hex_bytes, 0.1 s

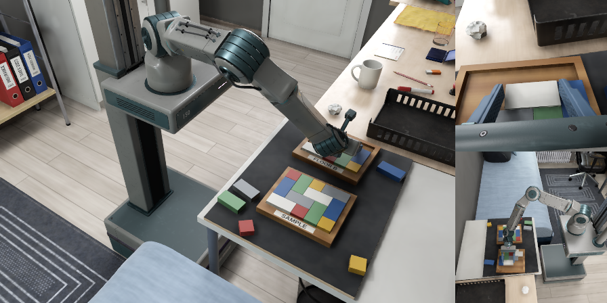R 379 794 926, 49 58 65, 80 0 -60, 74. Base. Camera 852, 0 67 74, 100 0 0

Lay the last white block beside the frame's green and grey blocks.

8008008007F78038085A6800800800
